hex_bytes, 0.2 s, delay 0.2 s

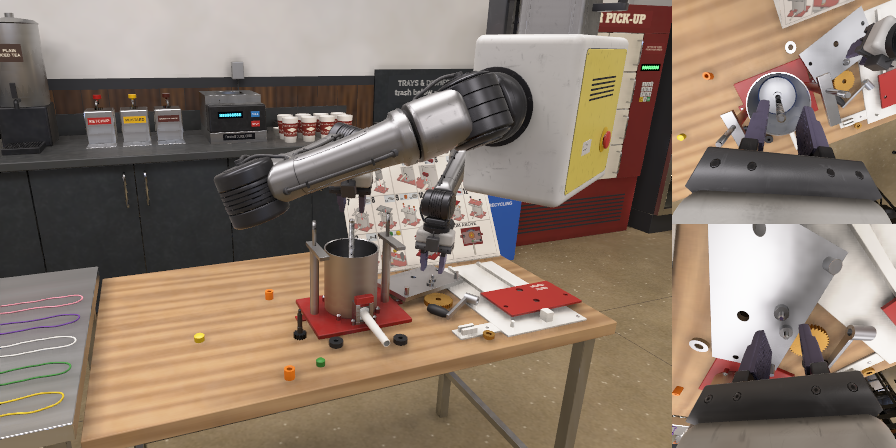R 266 558 1274, -3 100 -2, 93 2 -37, 36. L 42 352 1165, 8 91 40, 98 -1 -17, 36. Base. Camera 631, 0 33 95, 100 -1 0

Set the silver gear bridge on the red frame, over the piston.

8078068A680C8038019CD8008008008008008009F1800800800
